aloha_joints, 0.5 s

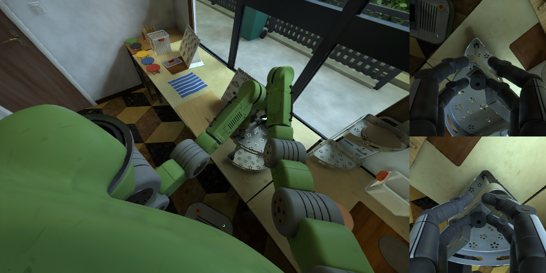R joints -17 51 13 46 125 141 -142, 653 -19 321, 0 0 -100, 25 -97 0, 10, tips 18 -13 146, 18 13 145, -18 19 146, -18 -17 146. L joints -18 -6 86 31 121 146 -22, 511 57 321, 0 0 -100, 95 31 0, 25, tips 18 21 146, 18 -20 146, -18 -21 146, -18 22 146. Torso joints 829. Base. Camera 97 31 901, 47 24 -85, 45 -89 0
[-0.320, -0.107, 1.509, 0.546, 2.118, 2.545, -0.391, 0.20, 0.018, 0.021, 0.146, 0.018, -0.020, 0.146, -0.018, -0.021, 0.146, -0.018, 0.022, 0.146, -0.305, 0.888, 0.222, 0.801, 2.185, 2.460, -2.476, 0.08, 0.018, -0.013, 0.146, 0.018, 0.013, 0.145, -0.018, 0.019, 0.146, -0.018, -0.017, 0.146, 0.829, 0.000, 0.000, 0.000]

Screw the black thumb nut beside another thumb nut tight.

[-0.351, -0.123, 1.467, 0.660, 2.017, 2.676, 0.586, 0.23, 0.018, 0.023, 0.147, 0.018, -0.023, 0.146, -0.018, -0.023, 0.146, -0.018, 0.023, 0.147, -0.278, 0.876, 0.172, 0.924, 2.084, 2.594, -1.587, 0.00, 0.018, -0.012, 0.145, 0.018, 0.012, 0.145, -0.018, 0.013, 0.144, -0.018, -0.014, 0.144, 0.823, 0.000, 0.000, 0.000]
